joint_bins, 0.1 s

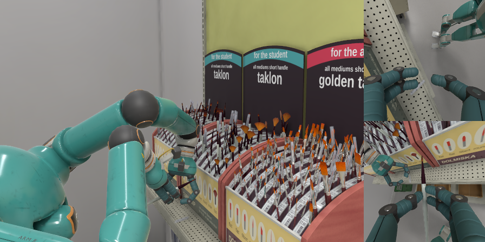R joints 91 34 -39 121 72 -80 162, 394 115 197, 25 70 -67, 54 -68 -50, 3, tips 0 -10 145, 12 9 146, -12 10 146. L joints 141 7 128 112 -118 -85 -76, 376 340 81, -13 -26 -96, -99 0 14, 20, tips 0 20 130, 12 -18 131, -12 -18 131. Torso joints 448. Camera 564 -833 520, -14 98 -15, 99 14 -2

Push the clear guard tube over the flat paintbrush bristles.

128 128 128 128 128 128 128 0 128 128 128 128 128 128 128 128 128 128 128 129 130 129 135 113 40 128 128 128 128 128 128 128 128 128 128
